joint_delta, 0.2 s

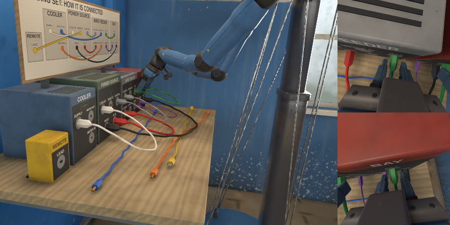R joints 12 16 97 5 -82 -11, 628 -306 158, 51 -1 -86, -1 -100 1, 32. L joints -41 38 60 -20 -75 41, 628 -161 157, 50 -1 -86, -2 -100 0, 32. Torso joints 789. Base. Camera 220 1269 427, 16 -95 -26, -98 -18 5

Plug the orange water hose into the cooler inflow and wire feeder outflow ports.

R502482565496453511497 L493472589498436495497
